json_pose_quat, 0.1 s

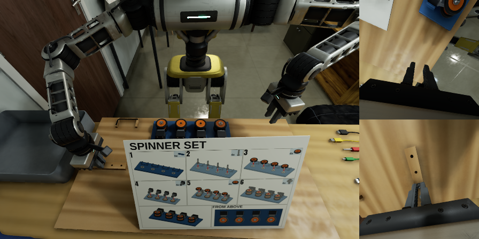R 472 -349 39, 0 0 -100, 100 0 0, 9. L 312 269 121, -1 -1 -100, -97 -24 1, 22. Base. Camera 701 -24 593, -62 -6 -78, -5 100 -4
{"right": {"position": [0.472, -0.349, 0.039], "rotation": [0.000, -0.706, -0.708, 0.000], "gripper": 0.009}, "left": {"position": [0.312, 0.269, 0.121], "rotation": [0.006, 0.786, -0.618, -0.001], "gripper": 0.022}, "base": [0.000, 0.000, 0.000]}

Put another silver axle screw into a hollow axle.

{"right": {"position": [0.472, -0.349, 0.048], "rotation": [0.000, -0.707, -0.708, -0.001], "gripper": 0.000}}
